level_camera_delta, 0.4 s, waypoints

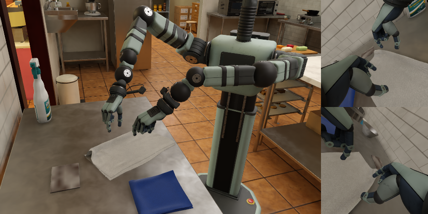R -154 498 832, 7 98 -18, -48 -13 -87, 31, tips 12 9 104, 13 69 105, 5 37 63, -9 34 55. L -48 499 801, -22 96 15, 85 11 52, 31, tips 13 -9 105, 13 -69 105, 5 -37 62, -8 -34 55. Camera 1475, 1 44 90, 100 -3 0

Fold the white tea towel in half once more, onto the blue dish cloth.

R523531515507531487501t500499500i500502500m500500500r500500500 L505531458520471499499t500501500i500498500m500500501r500500500
